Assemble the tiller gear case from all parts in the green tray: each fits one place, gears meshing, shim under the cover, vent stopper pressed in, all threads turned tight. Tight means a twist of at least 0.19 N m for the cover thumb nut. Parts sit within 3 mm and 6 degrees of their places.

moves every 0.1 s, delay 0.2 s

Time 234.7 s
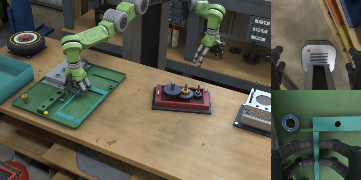C537 R440747571502600504589500454007t518488630i518511631m482511631r482490631e482686632 L600742640500600500416500446126t518574647i518426647m482426647r482574647e592695715

Ri500494497m500494497r500506497
Rt500503498i500493496m500493496r500507496
Rt500504498i500492496m500492496r500508496
Rr500508495
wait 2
R500499501
R501498501
R504498499
R507498498
R509499497
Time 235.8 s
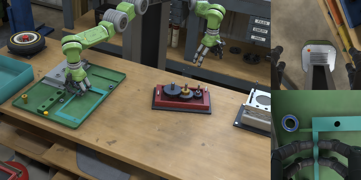C537 R441747571502600504589500454005t518490630i518510631m482510631r482490631e482686632 L600742640500600500416500446126t518574647i518426647m482426647r482574647e592695715

R511499497
R513499496
R514499495
R511499496t500507496i500497499m500496499r500510495
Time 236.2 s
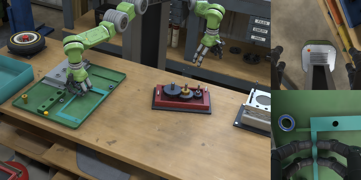C537 R442747570502600504589500454002t518488631i518506629m482507629r482488631e482686632 L599742640500600500416500446126t518574647i518426647m482426647r482574647e592695715

hold
hold
Rt500505497m500498499r500507497
Rt500502499i500499500m500500499r500502499
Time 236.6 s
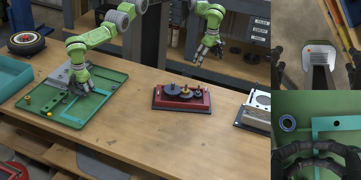C537 R445747568502600504589500454000t518490631i518503627m482503628r482490631e484686632 L600742640500600500416500446126t518574647i518426647m482426647r482574647e592695715

Rt500499500i500501500m500501500r500499500
Rt500498500i500502500m500502500r500499500
Rt500498499i500503500m500502500r500498499
R503500500500500500500t500498499i500503500m500503500r500499499
